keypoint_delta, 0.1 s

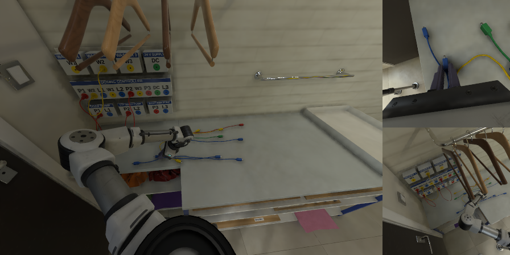R -170 588 423, -64 77 1, 1 -1 100, 12. Base. Camera 607, 0 67 74, 100 0 0

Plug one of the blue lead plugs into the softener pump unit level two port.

R500490500500500505500500495 B500500500
